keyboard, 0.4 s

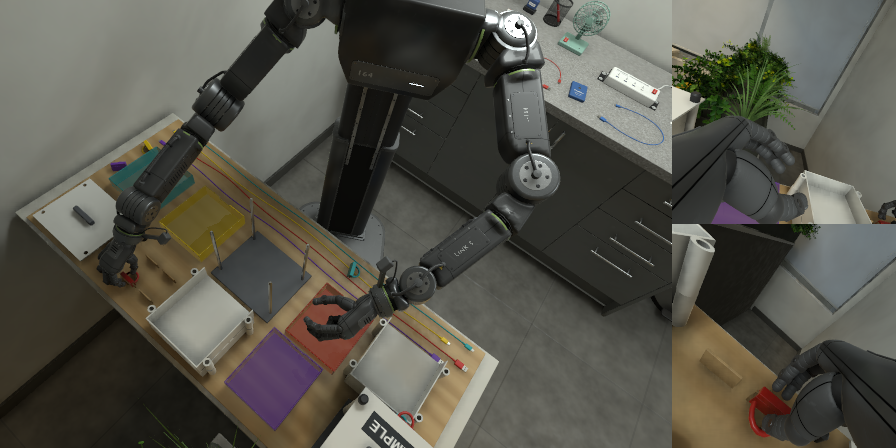R -379 968 386, -1 100 -8, -59 -8 -80, 22, tips 12 22 105, 20 57 105, 5 56 105, -8 34 55, -18 33 50. L 61 749 246, -86 42 29, 32 0 95, 28, tips 13 -19 104, 20 -59 105, 5 -60 105, -9 -34 55, -18 -33 50. Base. Camera 1010, 12 85 51, 99 -14 0

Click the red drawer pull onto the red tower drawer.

R> f1 x1 thumb 0 2 0 index 0 -2 0 middle 0 -1 0
